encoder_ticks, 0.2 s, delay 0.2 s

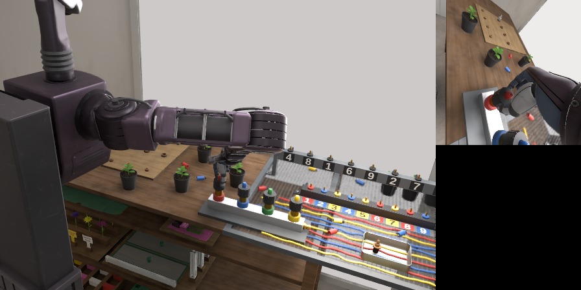R joints 102 68 -133 115 86 -23 -10, 425 -210 116, 0 -1 -100, 60 80 -1, 19, tips 12 17 104, 12 61 105, 6 37 54, -8 33 49, -18 34 44. Torso joints 762. Base. Camera -481 -747 773, 76 46 -45, 54 -84 5
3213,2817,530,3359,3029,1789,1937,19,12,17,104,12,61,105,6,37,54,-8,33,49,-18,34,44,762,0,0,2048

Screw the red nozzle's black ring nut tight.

3058,2853,704,3487,2475,1568,2709,4,14,33,101,14,46,102,6,38,52,-8,35,47,-18,35,42,760,0,0,2048
